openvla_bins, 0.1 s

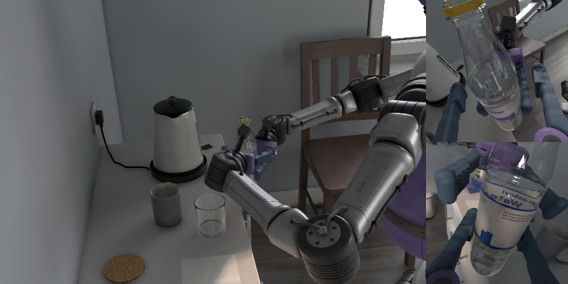R 84 76 1366, -44 52 -73, -89 -16 42, 55. L 83 31 1348, 30 -17 94, 95 8 -29, 100. Camera 846, -6 -88 -46

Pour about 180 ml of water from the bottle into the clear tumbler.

128 128 128 128 128 128 128 128 128 129 128 128 128 254
